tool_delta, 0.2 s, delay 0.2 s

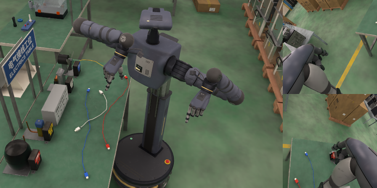R -69 929 1137, 0 100 0, -60 0 -80, 72, tips 15 -12 123, 15 106 124, 6 44 74, -10 40 66, -21 39 60. L 329 1011 1024, 0 100 0, 60 0 80, 72, tips 15 12 123, 15 -106 124, 6 -44 74, -10 -40 66, -21 -39 60. Base. Camera 1481, 5 66 75, 100 -7 0

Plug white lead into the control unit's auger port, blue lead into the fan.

R500498499500500500499t500500500i500500500m500500500r500500500l500500501 L500502499500500500499t500500500i500500500m500500500r500500500l500500501 B552500499
